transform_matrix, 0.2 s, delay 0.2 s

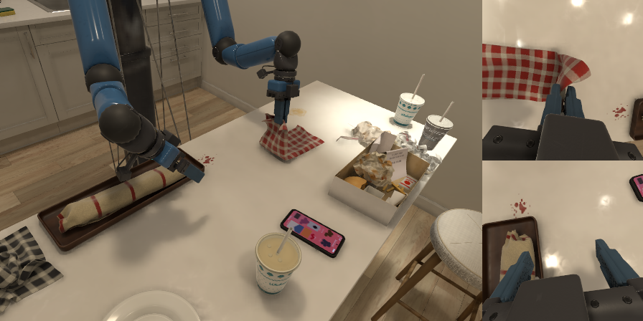R 566 -266 1046, 7 62 -78, 100 -1 8, 94. L 588 103 1054, 22 -17 -96, -19 -97 13, 10. Base. Camera 1043 -637 1560, -49 61 -63, 73 68 9
right matrix: -0.041 0.996 0.073 0.566 0.787 -0.013 0.617 -0.266 0.616 0.083 -0.784 1.046; gripper: 0.094
left matrix: 0.956 -0.191 0.221 0.588 -0.156 -0.974 -0.167 0.103 0.247 0.125 -0.961 1.054; gripper: 0.010
base: 0.000 0.000 0.000

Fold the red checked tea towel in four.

right matrix: -0.041 0.996 0.074 0.566 0.787 -0.013 0.617 -0.266 0.615 0.083 -0.784 1.045
left matrix: 0.953 -0.194 0.233 0.592 -0.133 -0.958 -0.254 0.149 0.273 0.211 -0.939 1.056; gripper: 0.006
